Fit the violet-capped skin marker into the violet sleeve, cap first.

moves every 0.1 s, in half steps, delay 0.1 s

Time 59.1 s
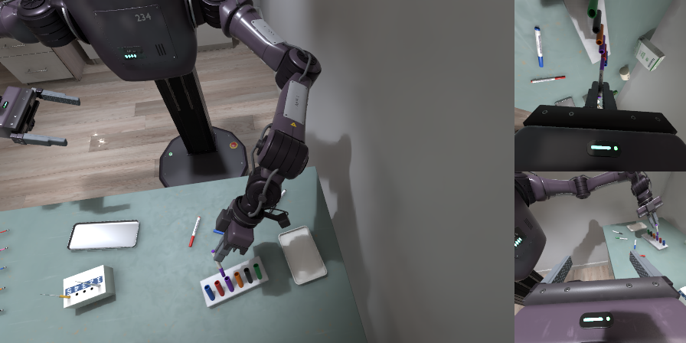C561 R389617351593537507507501400110e286597418 L473655281450574455508452413008e523614384

L506506502
L504504501
hold
hold
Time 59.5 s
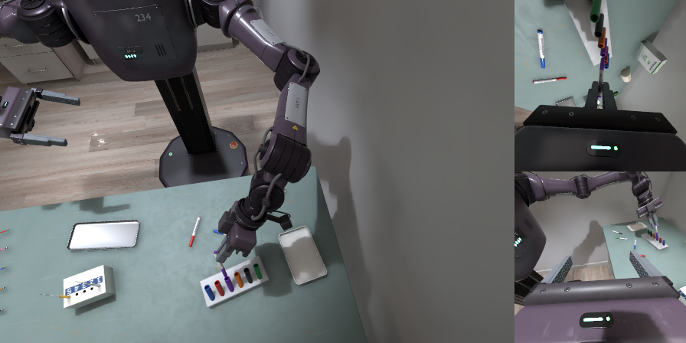C561 R389617351593537507507501400110e286597418 L474657281450575457508454411008e522613383

hold
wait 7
L500502500
L500504500500498500500
L501506498
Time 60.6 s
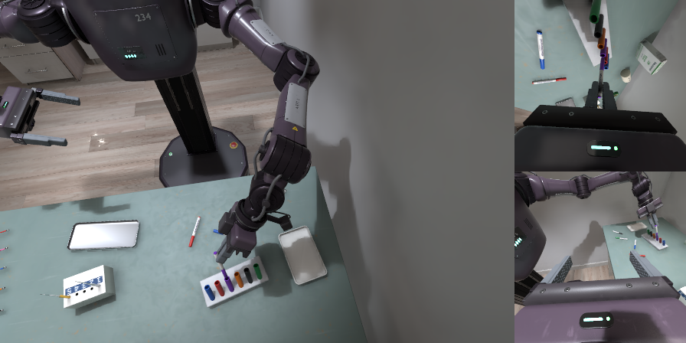C561 R389617351593537507507501400110e286597418 L474657280450575457508454411008e521613383

L501506498
L501506498
L503506500
L503506500
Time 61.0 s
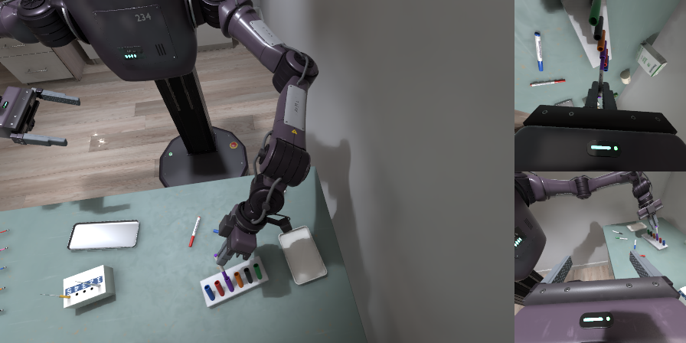C561 R389617351593537507507501400110e286597418 L475659279450575456509454411008e521614383

L503506500
L502504501
hold
hold
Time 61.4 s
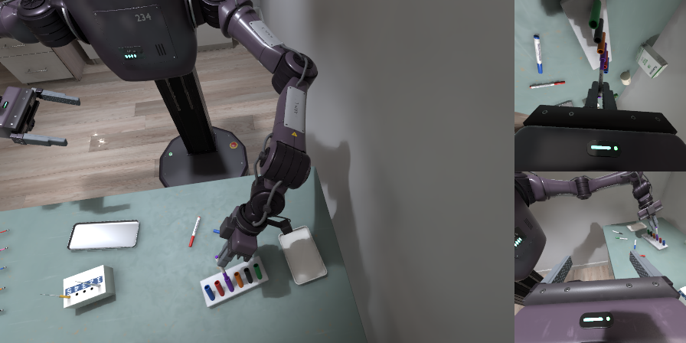C561 R389617351593537507507501400110e286597418 L475660279450575456509454411008e520614382

hold
hold
L502508497
L506516492
L506522489
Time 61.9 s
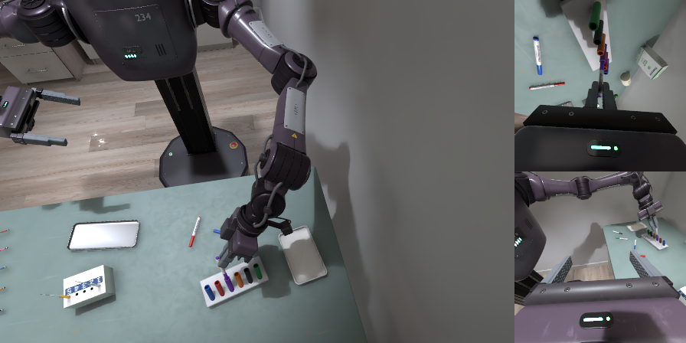C561 R389617351593537507507501400110e286597419 L475661278450575456509454411008e520614382

L506524489
L506522492
L505516494
L502508497
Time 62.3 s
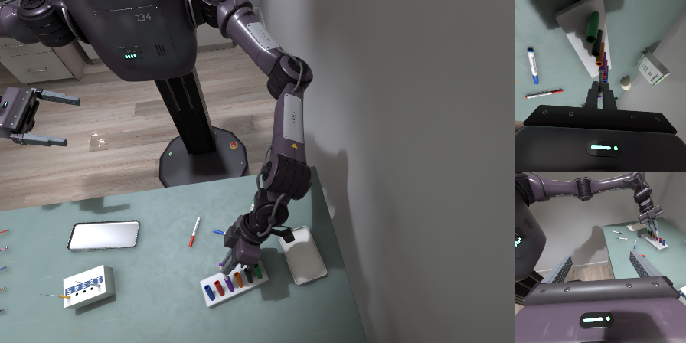C561 R389617351593537507507501400110e286597418 L476666275450575456509454411008e517615380

L502502501501500498514
L500500503
hold
hold
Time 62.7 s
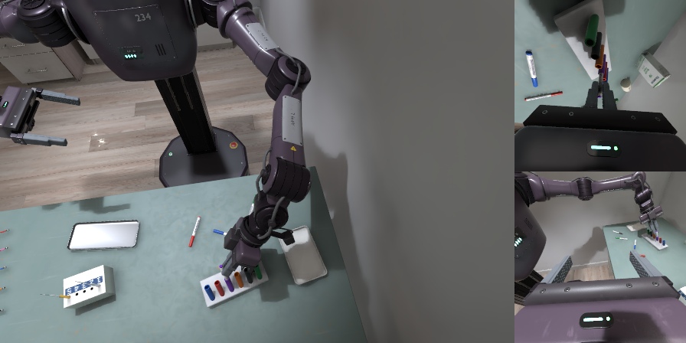C561 R389617351593537507507501400110e286597419 L476667275450575457509455411009e516615379

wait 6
L502498504
hold
hold
hold
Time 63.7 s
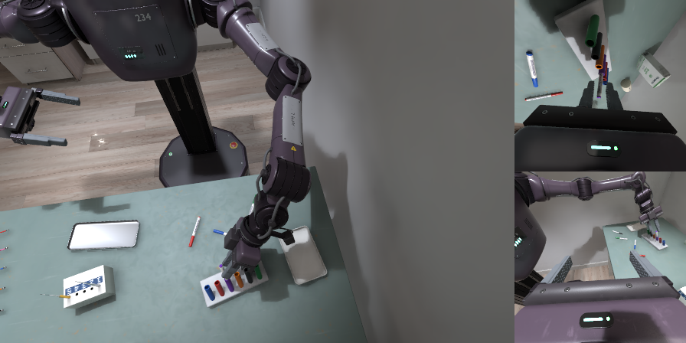C561 R389617351593537507507501400110e286597419 L477667275450575457509455411022e516615379

L502486511499500502538
L505470521
L509452534
L508438546
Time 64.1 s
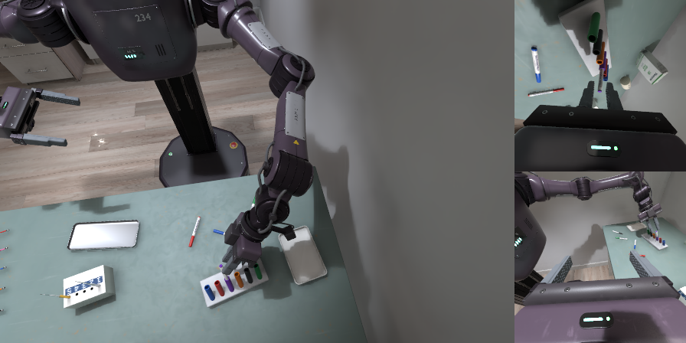C561 R389617351593537507507501400110e286597419 L477663277450575456509454411022e519615381

L505432554
L503436557
L500450547
L501464533
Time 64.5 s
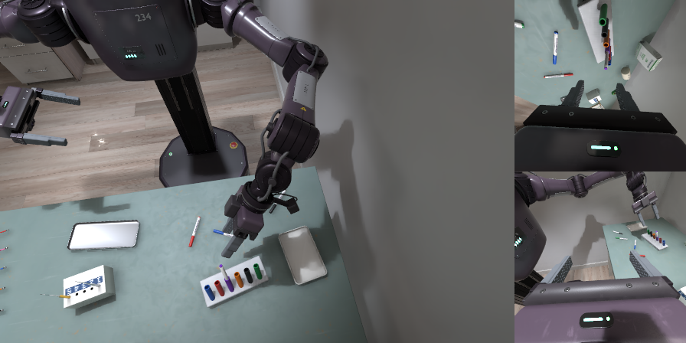C561 R389617351593537507507501400110e286597419 L478649289450575456509454412060e527613389

L500480517
hold
hold
hold
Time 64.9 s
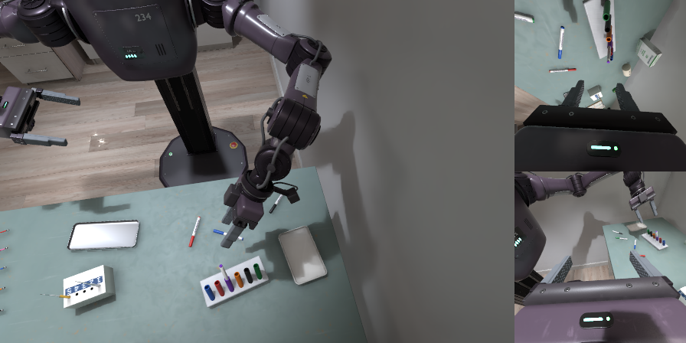C561 R389617351593537507507501400110e286597418 L478646291450575456509454411060e530612391

hold
hold
hold
hold
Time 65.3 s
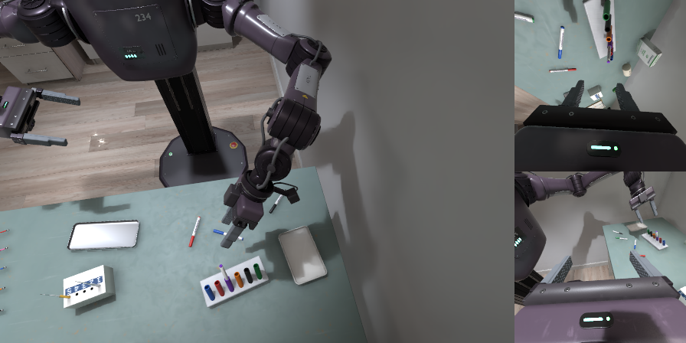C561 R389617351593537507507501400110e286597418 L478646291450575457509455411060e530612391

hold
hold
hold
hold
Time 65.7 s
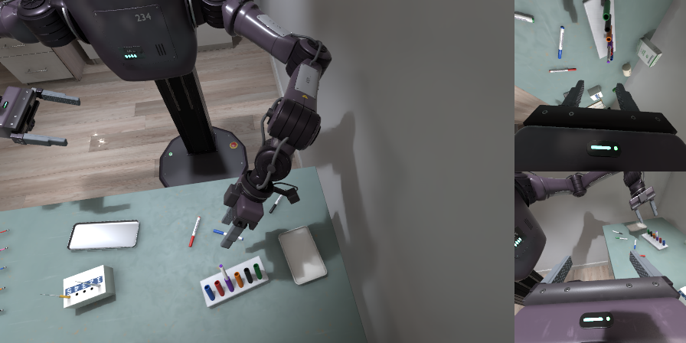C561 R389617351593537507507501400110e286597418 L478646291450575457509455411060e530612391

done
